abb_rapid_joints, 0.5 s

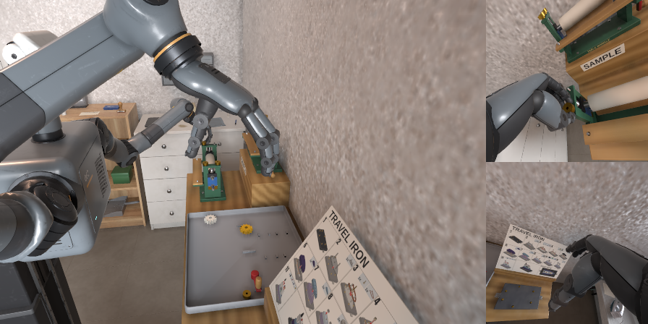R joints 38 121 11 120 110 -97 62, 412 -331 590, 0 0 -100, 91 -42 0, 96, tips 17 -13 122, 29 106 123, 6 107 125, -18 107 121. L joints 6 50 36 83 48 -81 -14, 463 689 196, -1 0 -100, -97 -24 1, 15, tips 17 -30 123, 25 -64 124, 6 -61 123, -13 -40 60. Torso joints 756. Base. Camera 339 -730 775, 20 88 -44, 97 -22 1
T_ROB_R: MoveAbsJ [38.5,121.5,10.7,119.7,110.5,-96.8,61.7], vmax, fine, tool0;
T_ROB_R: g_MoveTo 96.0;
T_ROB_R: Set_thumb [16.8,-12.7,121.9];
T_ROB_R: Set_index [29.1,106.0,123.5];
T_ROB_R: Set_middle [5.6,107.0,124.6];
T_ROB_R: Set_ring [-18.0,106.8,121.1];
T_ROB_L: MoveAbsJ [6.0,49.9,35.6,83.1,47.9,-81.2,-14.2], vmax, fine, tool0;
T_ROB_L: g_MoveTo 15.1;
T_ROB_L: Set_thumb [16.9,-30.5,122.8];
T_ROB_L: Set_index [25.0,-63.6,124.2];
T_ROB_L: Set_middle [5.6,-60.6,123.4];
T_ROB_L: Set_ring [-13.2,-40.1,59.6];
Set_torso [755.6];
Set_base [0.0,0.0,0.0];

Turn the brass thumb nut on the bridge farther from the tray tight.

T_ROB_R: MoveAbsJ [39.0,121.2,10.4,119.8,110.3,-97.1,61.7], vmax, fine, tool0;
T_ROB_L: MoveAbsJ [26.9,65.0,23.3,44.9,74.4,-97.2,-73.7], vmax, fine, tool0;
T_ROB_L: g_MoveTo 3.1;
T_ROB_L: Set_thumb [16.7,-29.5,122.7];
T_ROB_L: Set_index [25.0,-64.2,123.8];
T_ROB_L: Set_middle [5.6,-60.7,123.5];
T_ROB_L: Set_ring [-13.3,-40.1,58.5];
